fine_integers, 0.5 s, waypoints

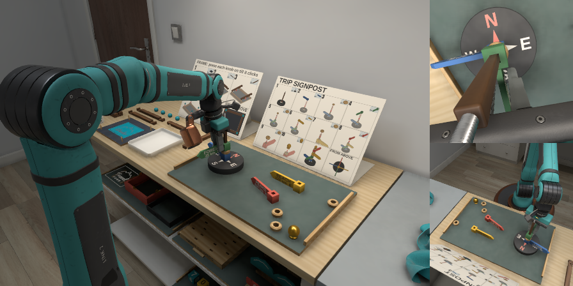R 564 284 102, 14 0 -99, 0 -100 0, 19. Camera 39 -519 624, 47 75 -47, 83 -55 -3
56377,28359,10158,31332,35,2181,1871

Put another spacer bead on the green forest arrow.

56351,28014,12619,31319,21,2169,2700
